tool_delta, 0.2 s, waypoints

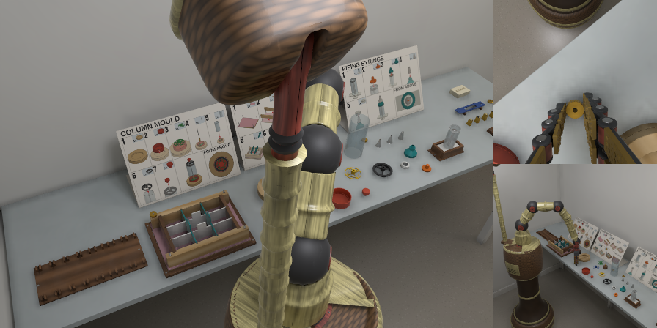R 213 1294 1095, -1 100 0, -98 -1 18, 22. Base. Camera 1317, 0 69 72, 100 0 0

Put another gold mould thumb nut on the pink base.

R499500482500500500478 B500500500
